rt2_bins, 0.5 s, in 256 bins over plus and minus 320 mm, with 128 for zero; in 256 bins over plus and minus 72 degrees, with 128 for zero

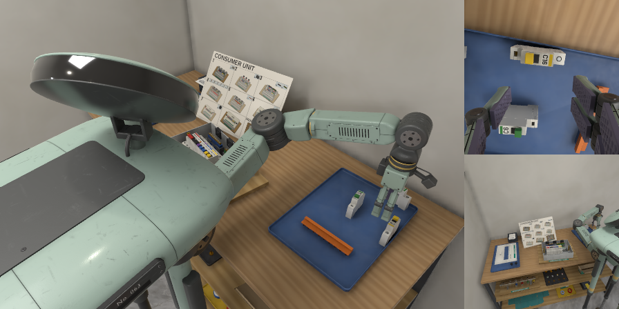R 648 -343 127, -1 0 -100, -100 -6 1, 68. Base. Camera -88 -453 829, 57 53 -63, 65 -76 -4

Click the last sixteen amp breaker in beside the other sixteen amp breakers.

0 130 121 125 128 128 119 110 128 128 128
